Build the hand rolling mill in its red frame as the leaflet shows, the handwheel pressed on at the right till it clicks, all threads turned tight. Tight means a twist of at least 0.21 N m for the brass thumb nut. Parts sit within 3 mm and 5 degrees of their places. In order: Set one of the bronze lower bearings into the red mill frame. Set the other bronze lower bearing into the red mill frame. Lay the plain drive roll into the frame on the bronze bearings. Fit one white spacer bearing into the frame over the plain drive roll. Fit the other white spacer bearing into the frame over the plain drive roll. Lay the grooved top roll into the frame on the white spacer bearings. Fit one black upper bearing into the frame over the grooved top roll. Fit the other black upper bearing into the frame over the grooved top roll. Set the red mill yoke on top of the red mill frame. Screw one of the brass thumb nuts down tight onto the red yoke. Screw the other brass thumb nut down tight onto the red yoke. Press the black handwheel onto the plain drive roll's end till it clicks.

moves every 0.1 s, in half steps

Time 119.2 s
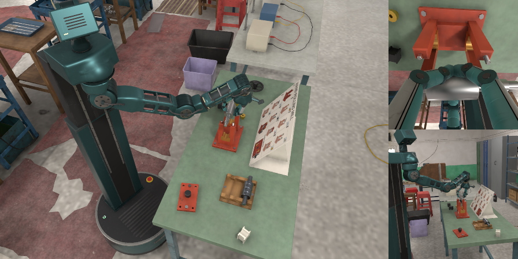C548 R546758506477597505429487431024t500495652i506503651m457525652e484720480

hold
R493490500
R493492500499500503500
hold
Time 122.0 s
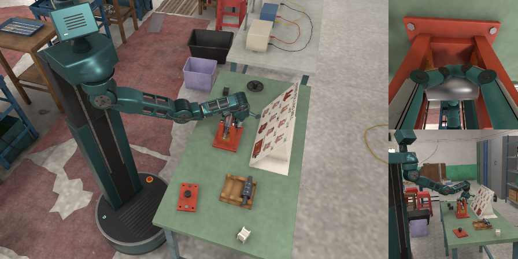C548 R546782506476597505430486430024t500495652i506503651m457525652e481726480

R494502501
R493506500
R493508500
R493510500
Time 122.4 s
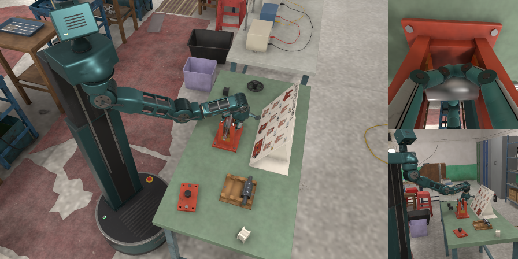C548 R546785506476597504430485430024t500495652i506503651m457525652e481726480

R493510500
R491510501
R490510499
R490504499
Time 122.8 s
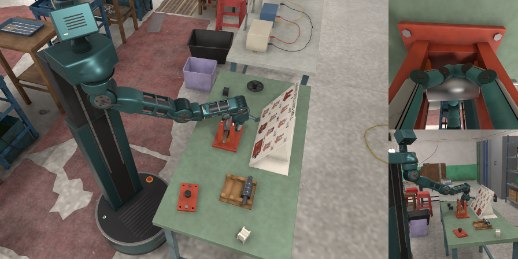C548 R546788506476597504430486430024t500495652i506503651m457525652e481725480

hold
hold
R490498499
R493498500
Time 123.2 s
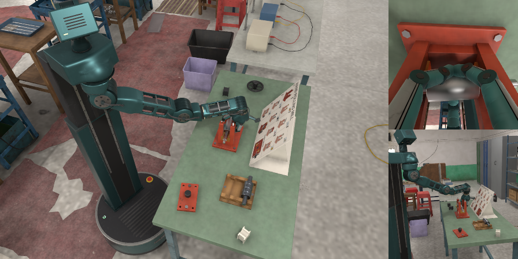C548 R546789506476597505430486430024t500495652i506503651m457525652e481725480

hold
R490502499t500529478i467481468m542476483
Rt500520486i476486479m538478488
R490500499t500500496i496498494m530482495
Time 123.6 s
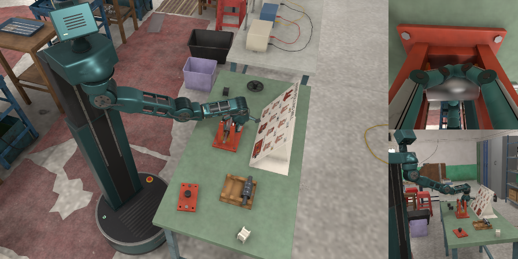C548 R547789506476597505429486431024t500495652i506503651m457525652e482724480

Rt500485501i512507501m525486500
Rt500483501i513508501m526485499
R490498499499498498500t500483502i514508503m530483497
R494500499t500489500i509505501m531482493
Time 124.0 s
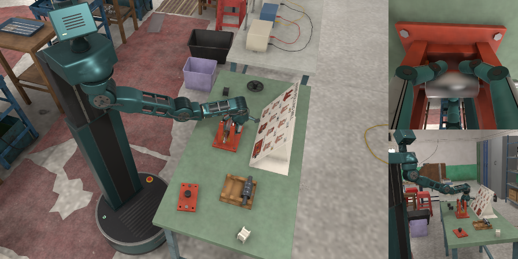C548 R546789506475597505429485431038t500481652i516509652m461522656e482724480

Rt500498500i502501500m520488493
Rt500508498i493496497m522487491
Rt500516494i483490491m531482486
Rt500525488i472484482m543475478
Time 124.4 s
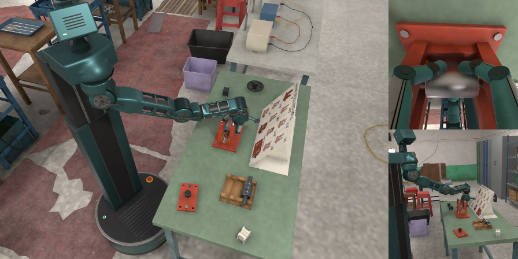C548 R546789506475597505429485431036t500481651i515508650m462522656e481725480

R496496500t500526485i471483478m547473473
R496474500t500517491i479488486m542476480
R494448501t500510495i486492491m538478484
R497418502t500505497i490494494m535480486
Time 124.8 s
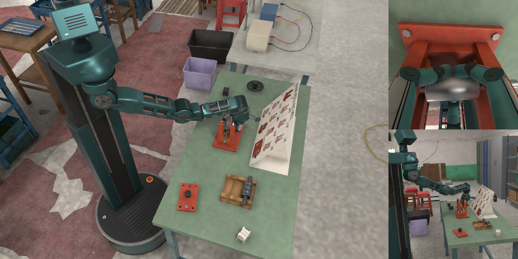C548 R547786506476597504430485430028t500490648i508505648m460523655e481726480

R494396501t500504498i493496496m533481488
R496390500t500503498i494496496m531482489
R494404501t500502499i495497497m530483490
R494408499t500496501i501501500m524486493
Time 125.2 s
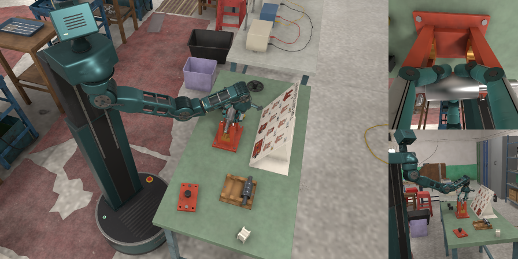C548 R546766506477597504430486430029t500488649i509505649m460523655e482723480

R495408491500502500500t500483503i514508503m515492496
R495422454500508493500t500475503i523513503m508496497
R494448414500512486500t500478502i521512502m506496497
R493476389498514482500t500486500i515509501
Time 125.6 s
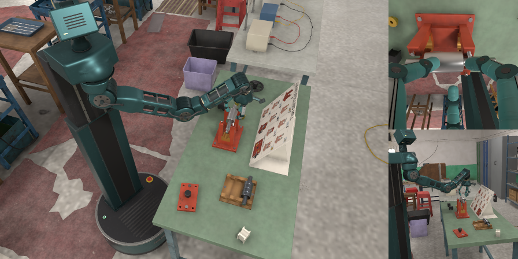C548 R547750497484598505426491434053t500465652i528516652m467519653e483722476

R495494385498516482500t500495500i506503500
R499502388497516483500t500499500
R498502391497514483500t500502500
R495502390496514482500
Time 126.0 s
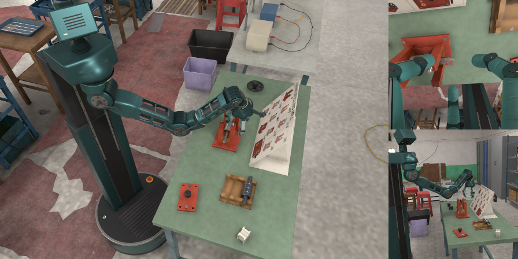C548 R547749472498600505418501443062t500460652i534520652m467519652e479731463

R494502388496514482500i499500500
R497506389494514483500
R500508390494516483500
R498508391493516481500
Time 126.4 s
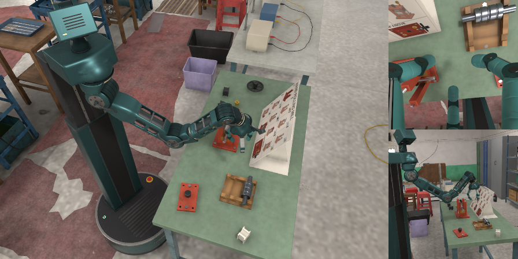C548 R547750448512599501413511452061t500461652i534520652m467519652e474736451

R498508391493514481500
R498510391493514481500
R497512392491516482500
R497514392491516482500
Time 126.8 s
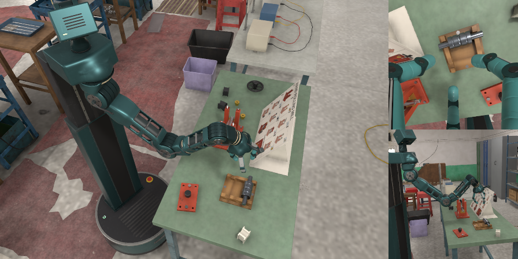C548 R548752424525597494410521461060t500461652i534519652m467519652e468740441

R498514391491514482500
R499516392491514482500
R499518392489514483500
R498522393489516483500
